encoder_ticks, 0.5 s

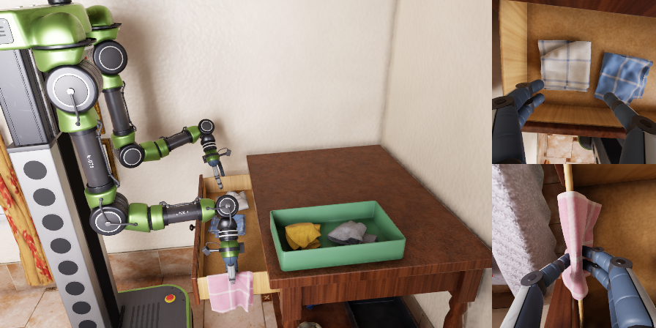R joints -4 -5 94 -39 -94 -82, 422 -266 694, 1 1 -100, 9 100 1, 7, tips 0 -9 147, 12 15 148, -12 16 148. L joints 23 -5 104 42 -106 67, 443 285 762, 21 -2 -98, -8 -100 0, 90, tips 0 54 146, 12 -53 147, -12 -52 147. Torso joints 600. Base. Camera 363 -1187 1542, 12 89 -43, 99 -16 -5
2007,1990,3113,1606,980,1114,7,0,-9,147,12,15,148,-12,16,148,2314,1991,3230,2525,843,2808,90,0,54,146,12,-53,147,-12,-52,147,600,0,0,2048

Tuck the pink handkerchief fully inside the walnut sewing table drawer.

2005,1987,3139,1605,962,1100,0,0,0,143,12,9,146,-12,9,145,2314,1991,3229,2525,843,2807,90,0,54,146,12,-52,147,-12,-53,147,601,0,0,2048
